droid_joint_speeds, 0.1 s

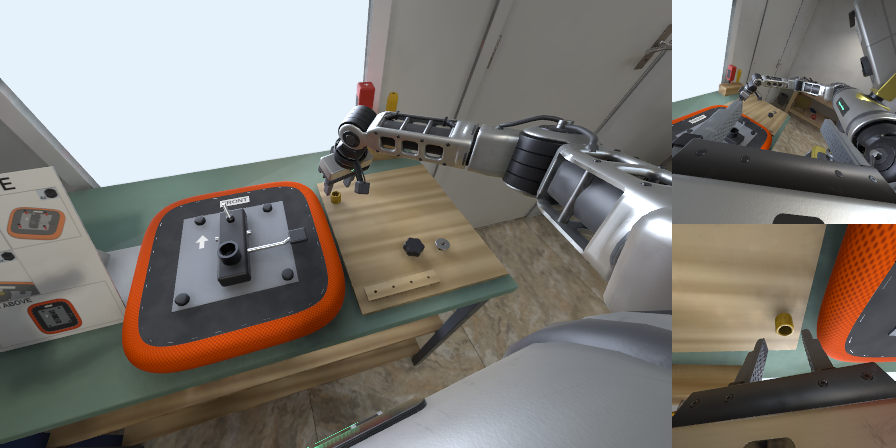R joints 66 38 -78 78 62 -65 31, 580 -214 67, 34 7 -94, -19 98 0, 48. L joints 2 44 48 122 -41 92 -24, 277 279 416, 21 -98 -7, -96 -22 17, 110. Torso joints 468. Base. Head -21 50. Camera 112 -28 517, 60 -23 -77, -36 -93 0

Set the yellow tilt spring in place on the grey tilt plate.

[-0.14, 0.00, -0.04, 0.03, -0.12, 0.13, 0.08, 0.56, 0.00, 0.00, 0.00, 0.00, 0.00, 0.00, 0.00, 0.00, -0.001, 0.000, 0.000, 0.00, 0.00, 0.00]
